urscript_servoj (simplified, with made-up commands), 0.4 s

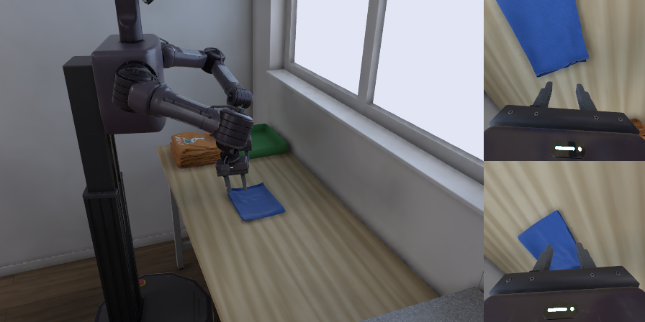R joints 75 27 -106 111 -67 -30 91, 373 -46 110, 17 6 -98, -97 18 -15, 46. L joints 74 37 -101 108 -73 -24 59, 401 129 114, 9 2 -100, -98 18 -8, 47. Torso joints 829. Base. Camera 264 -1362 892, 9 89 -45, 99 -10 -1
right: servoj([1.3038, 0.4637, -1.8504, 1.9288, -1.1775, -0.5233, 1.5824])
right: rq_move(147)
left: servoj([1.2927, 0.6543, -1.7684, 1.8864, -1.2702, -0.4158, 1.0213])
left: rq_move(146)
set_torso([0.829])
set_base([0.000, 0.000, 0.0000])

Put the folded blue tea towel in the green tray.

right: servoj([1.3620, 0.5043, -1.9206, 1.8792, -1.1180, -0.4164, 1.2018])
left: servoj([1.2790, 0.5326, -1.8200, 1.8904, -1.2656, -0.4553, 1.4495])
set_base([0.000, 0.000, -0.0001])
